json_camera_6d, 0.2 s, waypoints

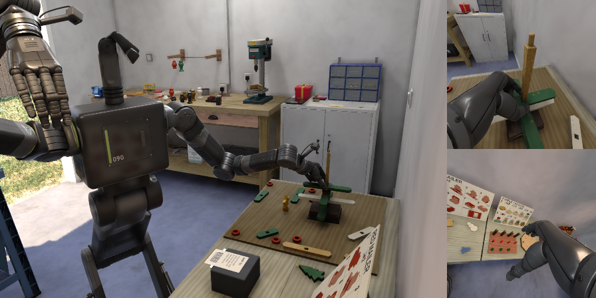R -304 -63 630, 4 94 33, 60 24 -76, 96, tips 15 -12 123, 21 106 124, 4 106 125, -13 107 122, -28 104 102. L 403 141 1371, 60 80 3, -39 32 -86, 13, tips 15 -27 124, 15 -65 125, 7 -45 64, -10 -42 56, -22 -41 51. Base. Camera 739, -4 -94 -33
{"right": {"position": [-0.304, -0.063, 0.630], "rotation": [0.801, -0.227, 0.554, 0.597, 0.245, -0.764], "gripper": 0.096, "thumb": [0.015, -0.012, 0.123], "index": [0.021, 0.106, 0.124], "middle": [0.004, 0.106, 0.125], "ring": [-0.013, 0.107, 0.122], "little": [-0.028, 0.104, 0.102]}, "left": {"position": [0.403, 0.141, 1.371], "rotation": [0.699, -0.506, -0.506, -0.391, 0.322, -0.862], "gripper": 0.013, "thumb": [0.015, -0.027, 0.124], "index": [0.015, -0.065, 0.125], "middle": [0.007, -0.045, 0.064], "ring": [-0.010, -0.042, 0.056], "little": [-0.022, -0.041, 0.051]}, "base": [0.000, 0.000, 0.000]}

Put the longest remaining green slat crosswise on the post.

{"right": {"position": [-0.304, -0.063, 0.630], "rotation": [0.801, -0.227, 0.554, 0.597, 0.246, -0.763], "gripper": 0.096, "thumb": [0.015, -0.012, 0.123], "index": [0.021, 0.106, 0.124], "middle": [0.004, 0.106, 0.125], "ring": [-0.013, 0.107, 0.122], "little": [-0.028, 0.104, 0.102]}, "left": {"position": [0.403, 0.148, 1.374], "rotation": [0.698, -0.506, -0.506, -0.391, 0.322, -0.862], "gripper": 0.000, "thumb": [0.015, -0.035, 0.122], "index": [0.016, -0.057, 0.123], "middle": [0.007, -0.045, 0.063], "ring": [-0.011, -0.042, 0.057], "little": [-0.021, -0.041, 0.051]}, "base": [0.000, 0.000, 0.000]}
